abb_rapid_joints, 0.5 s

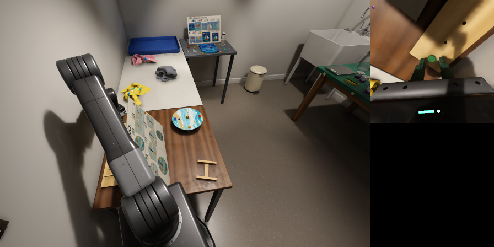R joints -11 67 61 2 47 -20, 705 67 42, 7 4 -100, -50 87 0, 31. Torso joints 533. Base. Camera -94 -32 775, 62 -28 -73, -41 -91 0
MoveAbsJ [-11.2,66.8,61.3,2.1,47.4,-19.9], vmax, fine, tool0;
g_MoveTo 31.2;
Set_torso [533.2];
Set_base [0.0,0.0,0.0];

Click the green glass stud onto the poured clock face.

MoveAbsJ [-11.0,68.0,60.8,2.1,46.7,-20.1], vmax, fine, tool0;
Set_base [-0.1,-0.1,0.0];
